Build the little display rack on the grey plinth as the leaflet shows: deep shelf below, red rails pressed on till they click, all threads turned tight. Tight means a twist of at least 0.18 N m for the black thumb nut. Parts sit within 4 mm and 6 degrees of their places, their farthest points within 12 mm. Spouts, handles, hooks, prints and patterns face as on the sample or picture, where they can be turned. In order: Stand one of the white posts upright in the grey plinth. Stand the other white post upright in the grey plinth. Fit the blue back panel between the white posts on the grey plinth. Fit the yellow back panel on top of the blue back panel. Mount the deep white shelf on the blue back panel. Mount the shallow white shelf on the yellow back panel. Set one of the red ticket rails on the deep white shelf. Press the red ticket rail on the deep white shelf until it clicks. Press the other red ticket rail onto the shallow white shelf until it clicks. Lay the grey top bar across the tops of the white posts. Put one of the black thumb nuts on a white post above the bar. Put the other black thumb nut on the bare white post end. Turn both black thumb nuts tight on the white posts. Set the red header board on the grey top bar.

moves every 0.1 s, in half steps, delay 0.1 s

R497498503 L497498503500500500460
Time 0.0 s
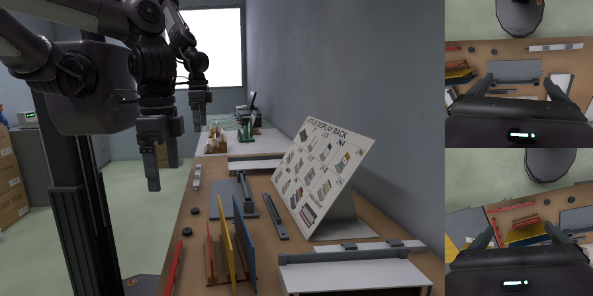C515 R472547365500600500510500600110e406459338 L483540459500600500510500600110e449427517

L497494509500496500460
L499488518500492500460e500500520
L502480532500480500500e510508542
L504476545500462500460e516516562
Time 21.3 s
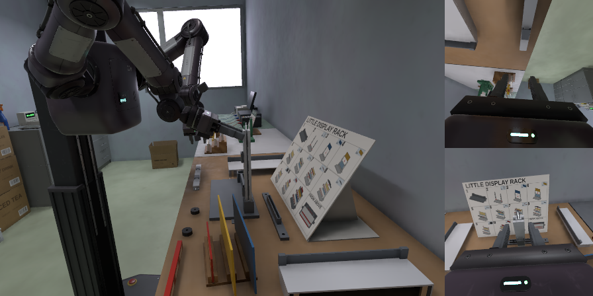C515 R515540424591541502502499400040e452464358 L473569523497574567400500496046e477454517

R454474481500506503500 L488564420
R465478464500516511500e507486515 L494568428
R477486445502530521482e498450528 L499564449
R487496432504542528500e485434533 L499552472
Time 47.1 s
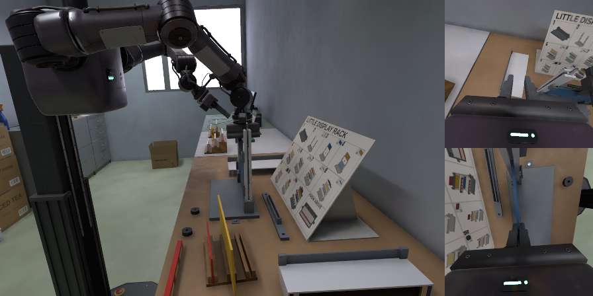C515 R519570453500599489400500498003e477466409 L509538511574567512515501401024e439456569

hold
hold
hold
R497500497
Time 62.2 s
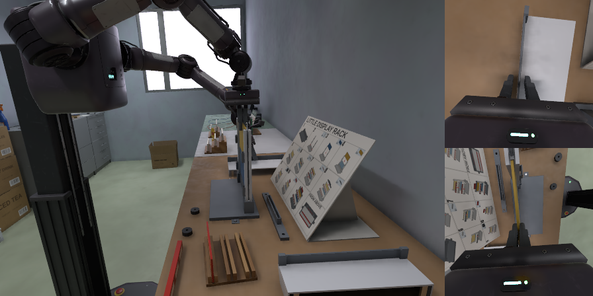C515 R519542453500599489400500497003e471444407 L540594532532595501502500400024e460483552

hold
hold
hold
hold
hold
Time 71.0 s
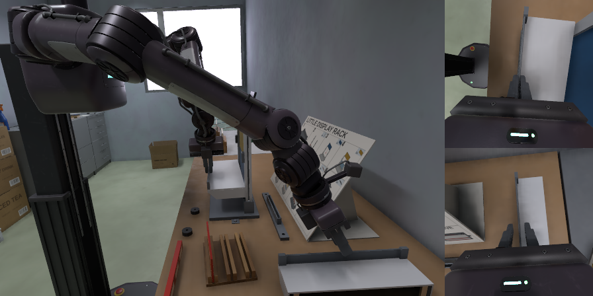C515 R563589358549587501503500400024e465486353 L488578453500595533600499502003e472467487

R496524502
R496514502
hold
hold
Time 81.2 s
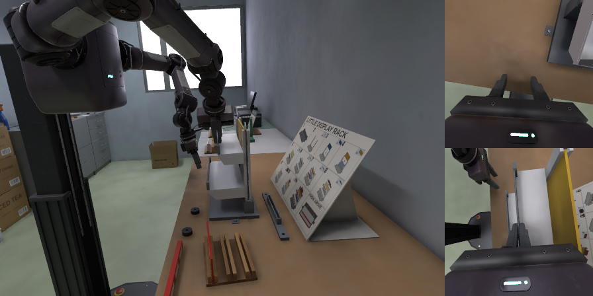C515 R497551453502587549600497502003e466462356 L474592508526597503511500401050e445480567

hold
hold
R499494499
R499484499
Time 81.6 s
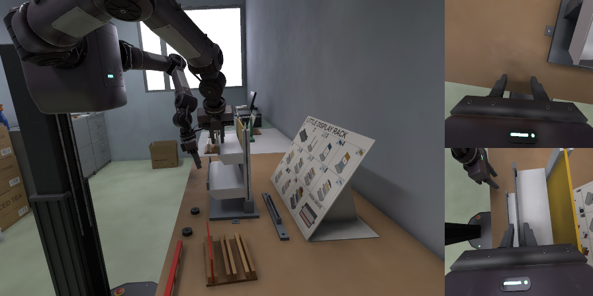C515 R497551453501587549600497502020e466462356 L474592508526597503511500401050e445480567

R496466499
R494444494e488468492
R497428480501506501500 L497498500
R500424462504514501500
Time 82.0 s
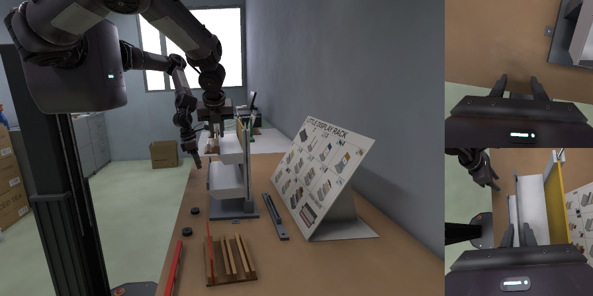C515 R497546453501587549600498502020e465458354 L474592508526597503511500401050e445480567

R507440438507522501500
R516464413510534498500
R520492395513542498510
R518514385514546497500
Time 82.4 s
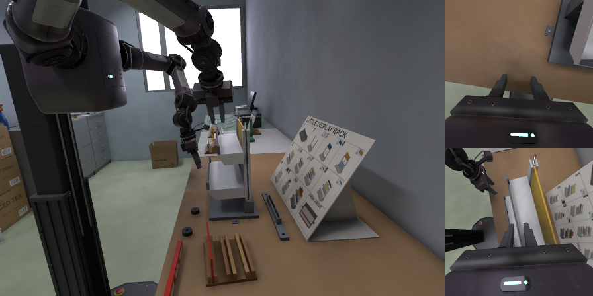C515 R499532442508585551599498488020e452457341 L474592508526597503511500401050e445480567

R511532384513550495500
R504540385513550495500
R500546387513550493500
R497550387511550491500
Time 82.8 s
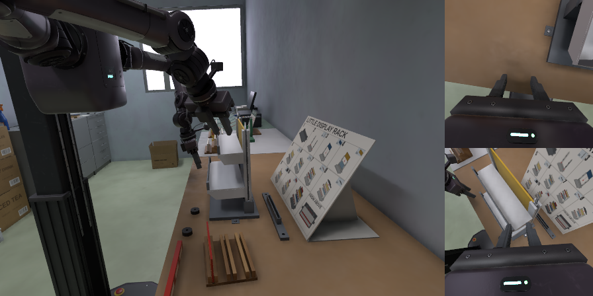C515 R503537414533578553586499449030e428468324 L474592508526597503511500401050e445480567

R493552388511550491500
R490552388510550490500
R487556389508550488500
R486558390507552487500
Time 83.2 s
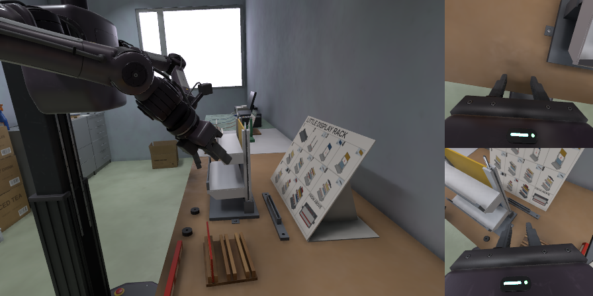C515 R502548392554572544564500423030e402476320 L474592508526597503511500401050e445480567

R483558390505552489500e458490504
R480558390504550487500e487478499
R479560392502548486500e514480497
R476562392502546486500e538490495
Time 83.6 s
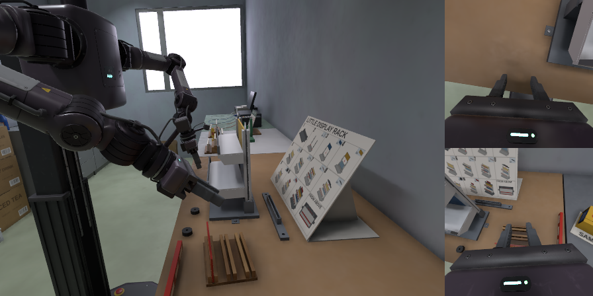C515 R498563363575564519524500403030e391474321 L474592508526597503511500401050e445480567

R475562396503536489500e551500496 Le501502499
R472566402501520493500e548510496
R472566416498508496500e542520499
R477558431
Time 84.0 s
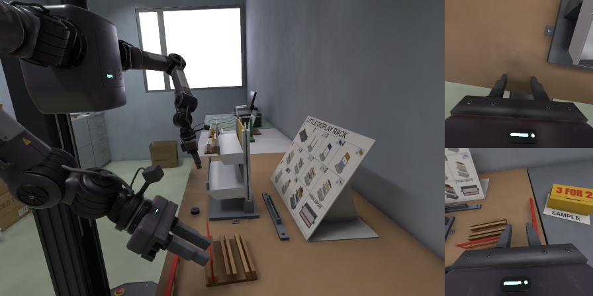C515 R492578340582558499498501400030e400474320 L474592508526597503511500401050e445480567

R482550455
R491536480500500500500
R497522497
hold
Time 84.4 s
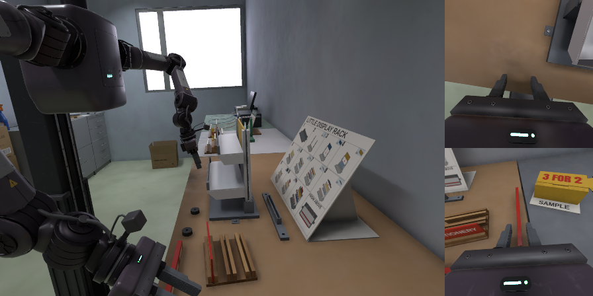C515 R489589328582557498498500400030e408479320 L474592507526597503511500401050e445480567

hold
hold
hold
hold
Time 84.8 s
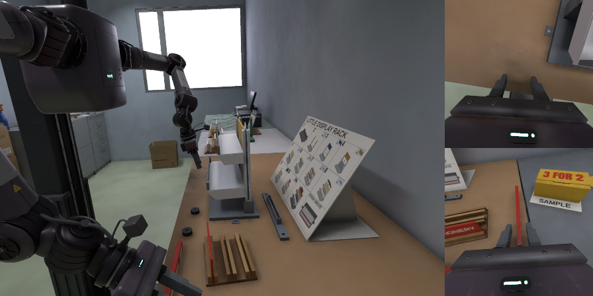C515 R489590329582557498497500400030e409480320 L474592508526597503511500401050e445480567

hold
R499498504
hold
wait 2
R499504501
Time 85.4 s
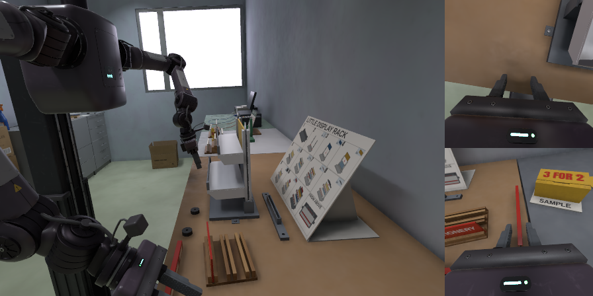C515 R489590329582557498497500400030e409480320 L474592508526597503511500401050e445480567

R499512501
R497522503
R497530503
R497534503e516530507
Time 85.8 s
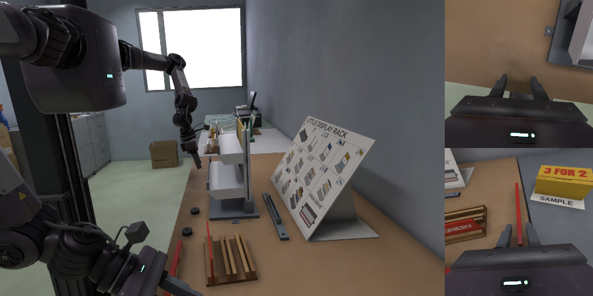C515 R489594329582557498498500400030e412482321 L474592508526597503511500401050e445480567

R499532501500500500500e513528507
R494526500
R499514501
hold
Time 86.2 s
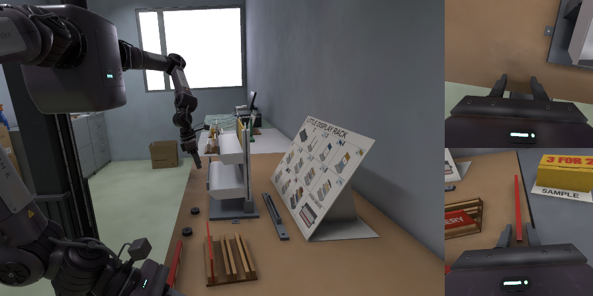C515 R489601329582557498498500400030e415488322 L474592508526597503511500401050e445480567

hold
R499498501500500500470
hold
hold
hold
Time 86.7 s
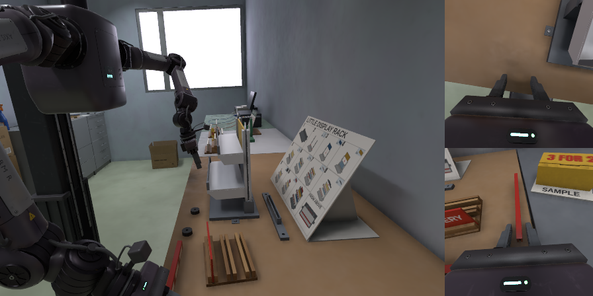C515 R489601329582557498498500400022e416489322 L474592508526597503511500401050e445480567

hold
hold
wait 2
R499488501
R497474503
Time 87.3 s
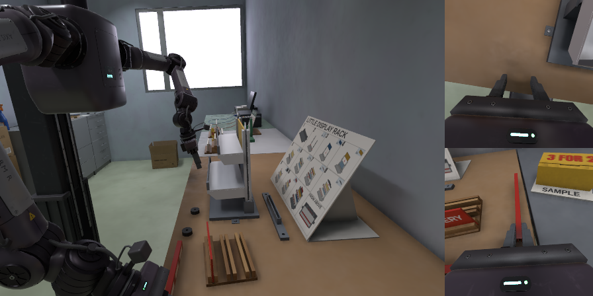C515 R489601329582557498498500400011e416489322 L474592508526597503511500401050e445480567

R490448507500496500500
R478426515500488500500
R463418533500468497500
R450424552498450496500
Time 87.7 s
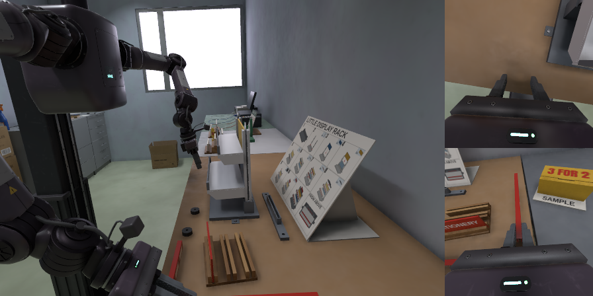C515 R487591330582558501502500400011e408480320 L474592507526597503511500401050e445480567

R447434568501440496500
R452444579504436496500
R458452587504436496500
R463456594501436496500
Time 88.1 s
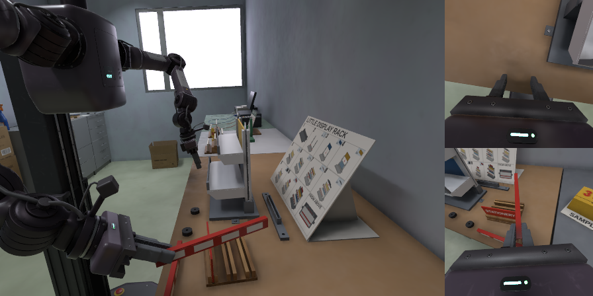C515 R476577344575555535543500410011e396467320 L474592508526597503511500401050e445480567

R470460598500436497500
R474464602500436500500
R481466604497436500500e507500498
R490468604496438499500
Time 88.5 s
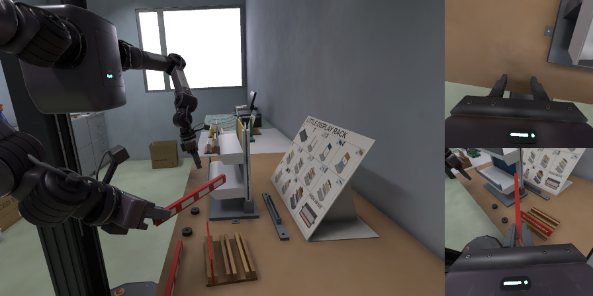C515 R470568365551554567580499440011e394462321 L474592508526597503511500401050e445480567

R498472603496438499500
R503476602494438500500
R513476606496448499500
R523478610499460499500
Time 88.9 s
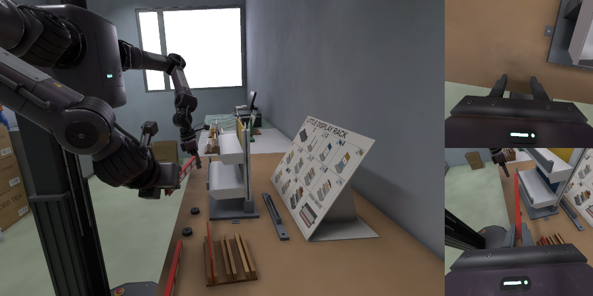C515 R470561391512557581599497488011e401468320 L474592508526597503511500401050e445480567

R534482612500478500500
R544488613
R551498609
R552510599e580562532
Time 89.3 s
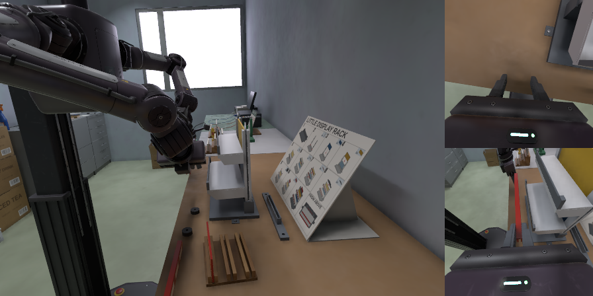C515 R478558416500557582600497502011e417483321 L474592508526597503511500401050e445480567

R544526575e572552535
R531540549
R515540522
R502534504
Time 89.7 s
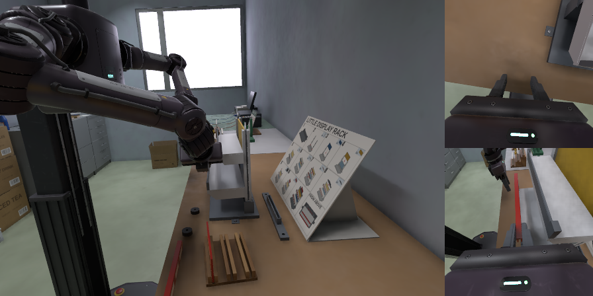C515 R487565430500557582600497502011e431494328 L474592508526597503511500401050e445480567

R496518499
hold
R499500499
R500500500
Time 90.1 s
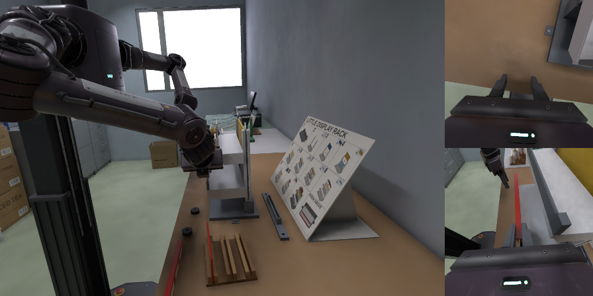C515 R487568430501557582600497502011e432497330 L474592508526597503511500401050e445480567

hold
R499502501
R497506500
R497508500
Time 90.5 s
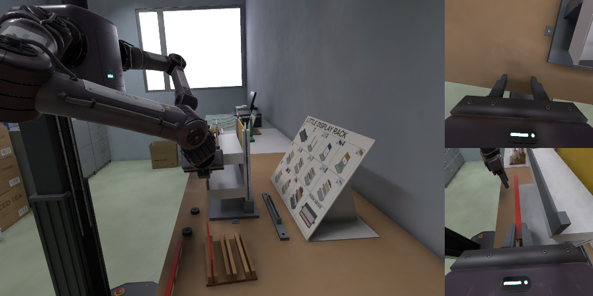C515 R488569430501557582600497502011e433497330 L474592508526597503511500401050e445480567

R499508501
R499510501
R499510499
R499510499
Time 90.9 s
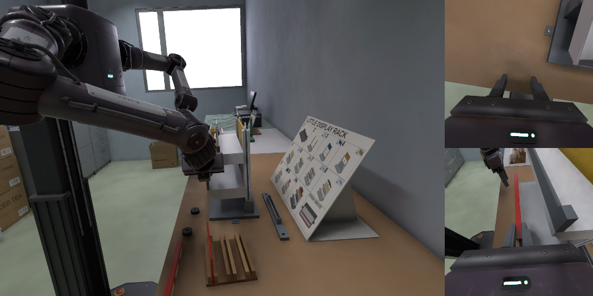C515 R488571431500557582600497502011e433498330 L474592508526597503511500401050e445480567

R497510500
R497510500497500500500
R500510500
R499510501500500500500
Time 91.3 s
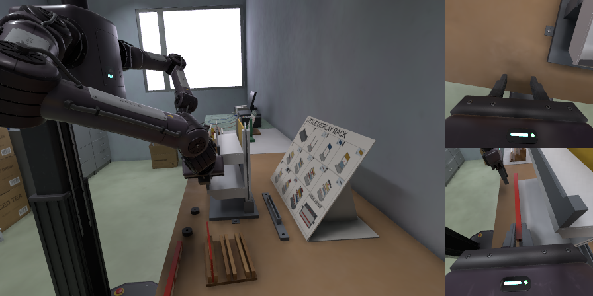C515 R488574430500558581600497502011e434499331 L474592508526597503511500401050e445480567

R497510500
R497508500
R499508499
R499506499
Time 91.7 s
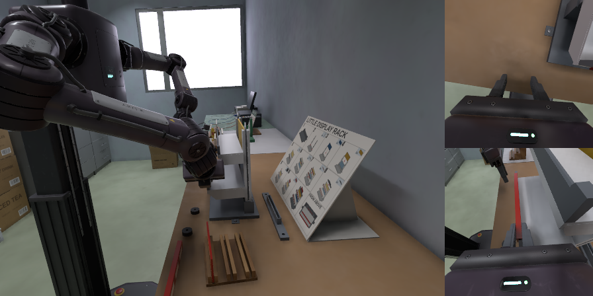C515 R488576431500558582600497502011e434500332 L474592508526597503511500401050e445480567

hold
hold
R499498501500500500500
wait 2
R499500499
R497498500
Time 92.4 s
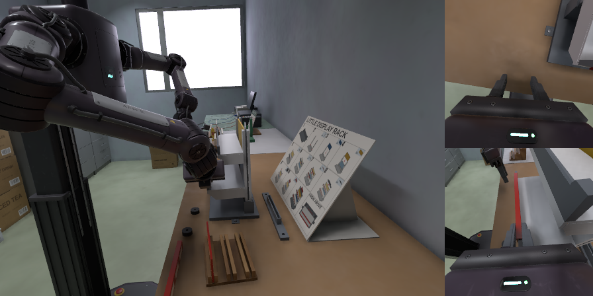C515 R488577431500557582600497502011e434500332 L474592508526597503511500401050e445480567

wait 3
R499500501500500500512
hold
R497498500
hold
hold
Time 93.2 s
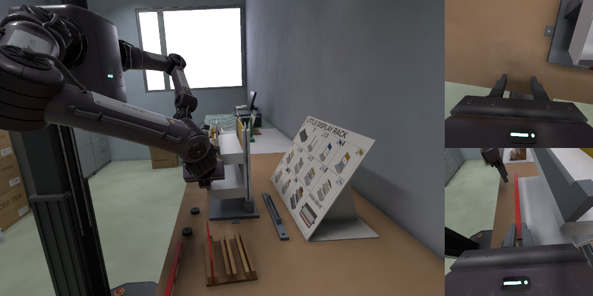C515 R488576431500557582600497502012e434500332 L474592508526597503511500401050e445480567

hold
hold
R499494499
R498488496
R496476493
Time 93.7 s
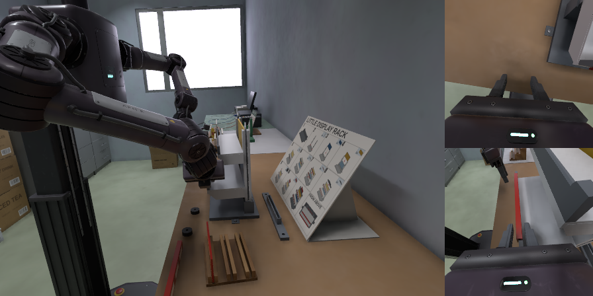C515 R488576431500557582600497502023e434500332 L474592508526597503511500401050e445480567

R491466492
R470460494
R443460496500500500477
R427462507
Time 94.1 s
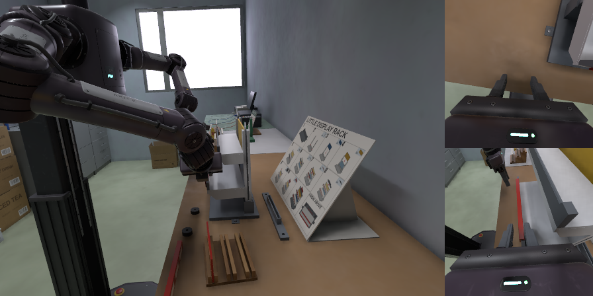C515 R485569429500557582600497502023e431496329 L474592508526597503511500401050e445480567

R424464525499500499500
R446466542494500497500
R477470553490502496500
R510480562477508486500
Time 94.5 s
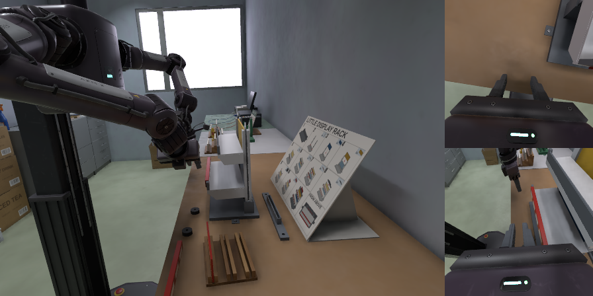C515 R471562434501559581600496502008e424491325 L474591508526597503511500401050e445480567

R537490566463512475500
R552500561457510467500
R561512552457510464500
R553530537462508464500
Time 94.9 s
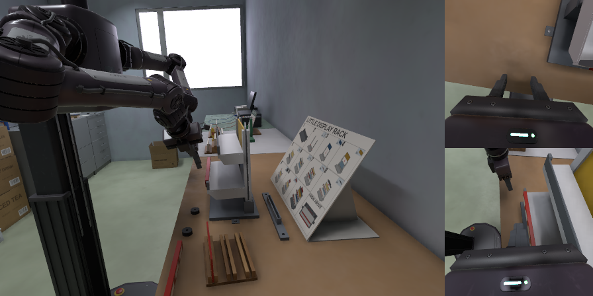C515 R478559447517575564598479498000e438499334 L474592508526597503511500401050e445480567

R539544520468504467500e552528558
R520544505478502479500
R506536497490502490500
R498520496
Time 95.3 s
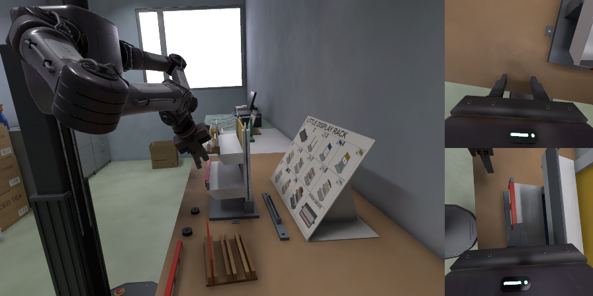C515 R487568454537582544591458502000e451506347 L474592508526597503511500401050e445480567

R497506497
hold
hold
hold
hold
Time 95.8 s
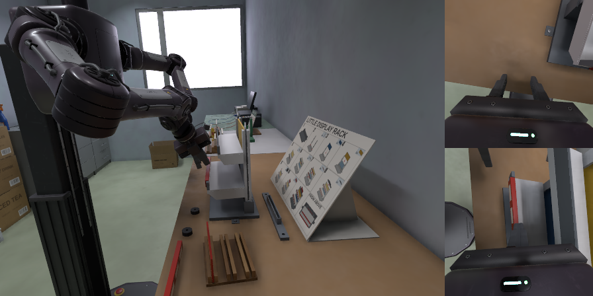C515 R487570453539582542590456502000e450507347 L474592508526597503511500401050e445480567

R497500497
hold
hold
R499498499
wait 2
R499500499
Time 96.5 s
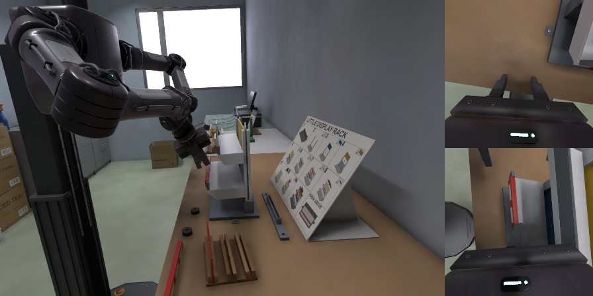C515 R487570453539582542590456502000e450507347 L474592508526597503511500401050e445480567

R497506500
R497510500
R497510500
R499510499
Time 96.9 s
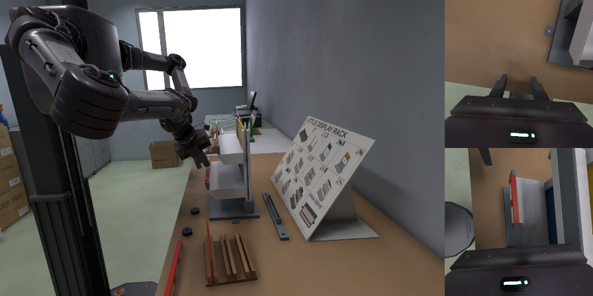C515 R487572453539582542590456502000e450507347 L474592508526597503511500401050e445480567

R499510499
R497512497
R497516497
R497518497
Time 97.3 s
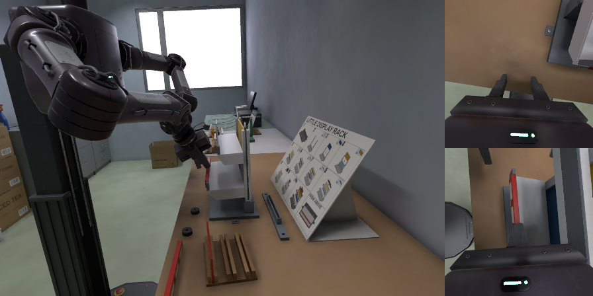C515 R487573453539581543590456502000e449508347 L474592508526597503511500401050e445480567

R497522497
R499526499
R499528499
R499530499
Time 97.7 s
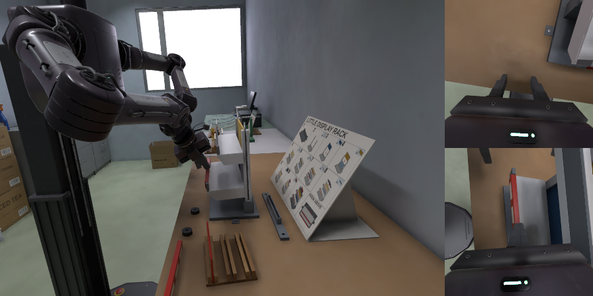C515 R487574453540581543589455502000e449508346 L474592508526597503511500401050e445480567

R499536499
R501500501500500500500
R500500500497500503500
hold
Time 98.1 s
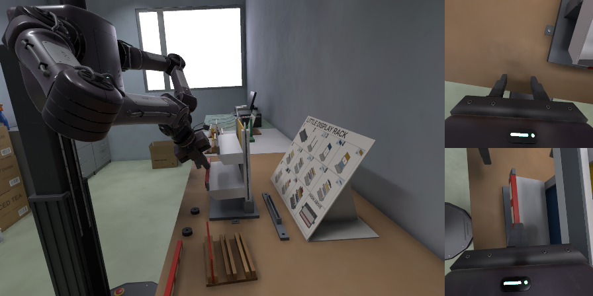C515 R487573453540581544589455502000e449508346 L474592508526597503511500401050e445480567

hold
hold
hold
R499506499500498503500
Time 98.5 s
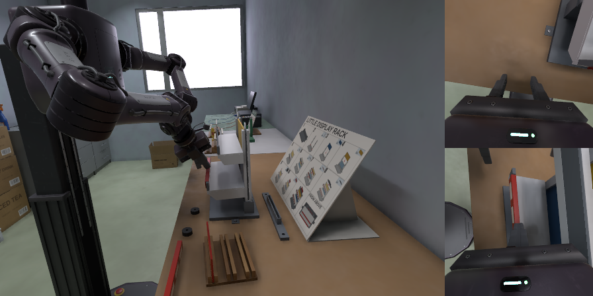C515 R487573453540581543590455502000e449508346 L474592508526597503511500401050e445480567

R493502493
R488496483
R478486460
R470472436497500503500
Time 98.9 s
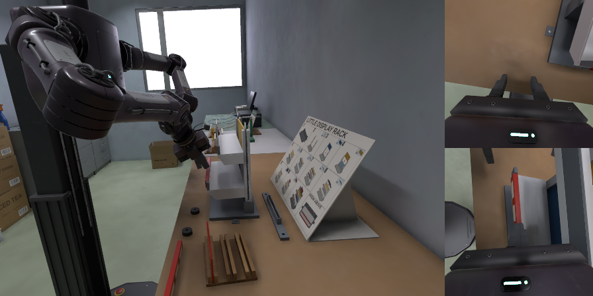C515 R486573451538582543590457503000e448507345 L474592508526597503511500401050e445480567

R465474409490502510500
R466484388484502520530
R474496376481502526500
R483506373479504527500
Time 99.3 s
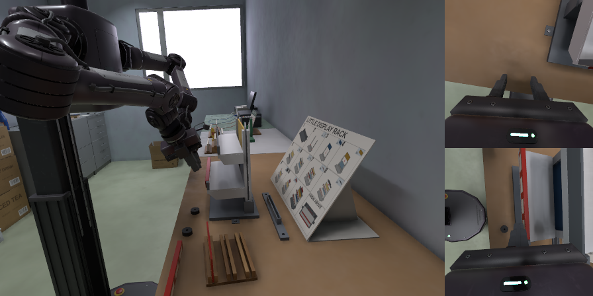C515 R479568429530589536594466505000e440497334 L474591508526597503511500401050e445480567

R487514372479504527500
R488516373481506529500
R487518374481508529500
R487520374482506527500
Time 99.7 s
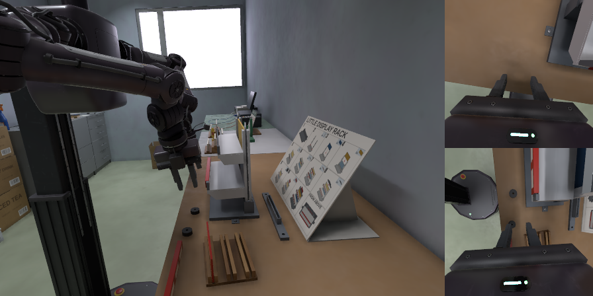C515 R476571401511597521599488504030e430488326 L474592508526597503511500401050e445480567

R488524379489504520500
R489528381495504511500
R486536384496502504500
R484542389
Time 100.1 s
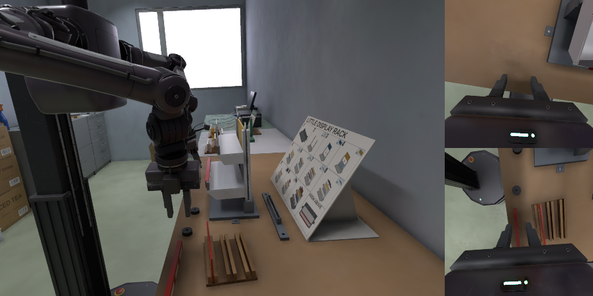C515 R474577374499599514600501501030e422483323 L474592508526597503511500401050e445480567

R488550408
R491556434
R496550463
R497536489
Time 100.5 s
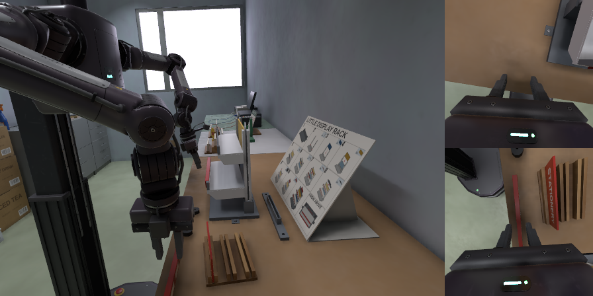C515 R472589355498599514600502502030e415480321 L474592508526597503511500401050e445480567

R497518500
hold
hold
hold
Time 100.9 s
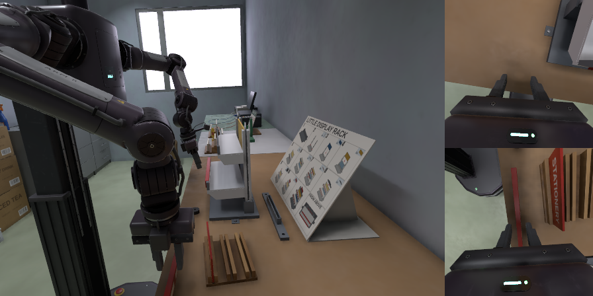C515 R472593355498599514600501502030e416482321 L474592508526597503511500401050e445480567

L499500501
hold
R499498504
hold
hold
